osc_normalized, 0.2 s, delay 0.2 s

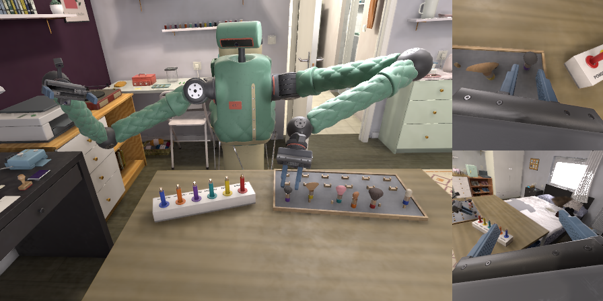R 666 -549 350, 74 67 -7, 64 -67 37, 110. L 747 113 49, 72 -28 -63, -36 -93 0, 33. Base. Camera 1467 -62 555, -89 -3 -46, -1 100 -5

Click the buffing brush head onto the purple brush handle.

[0.000, 0.000, 0.000, 0.000, 0.000, 0.000, -1.00, 0.045, -0.017, -0.036, 0.000, 0.000, 0.000, 0.38, 0.000, 0.000, 0.000]
